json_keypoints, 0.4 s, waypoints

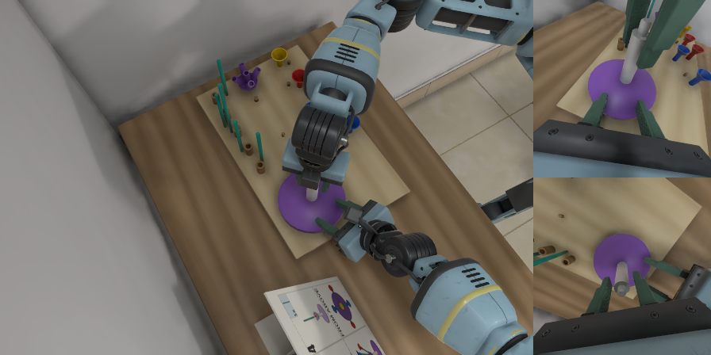R 582 -208 117, 1 0 -100, -80 60 0, 38. L 560 -156 49, 33 -71 -62, -91 -41 0, 50. Base. Camera 738 106 973, -8 -38 -92, -94 33 -6
{"right": {"points": [581.6, -207.6, 237.1, 605.4, -225.3, 117.2, 559.1, -190.3, 116.9]}, "left": {"points": [520.9, -70.1, 123.3, 528.2, -170.1, 48.7, 591.7, -141.2, 48.9]}, "base": [0.0, 0.0, 0.000]}

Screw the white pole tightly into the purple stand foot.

{"right": {"points": [584.5, -207.2, 235.9, 613.4, -201.5, 116.0, 556.7, -213.9, 115.8]}, "left": {"points": [521.8, -72.4, 110.3, 528.3, -170.4, 33.1, 591.8, -141.5, 33.1]}, "base": [0.1, -0.1, 0.000]}
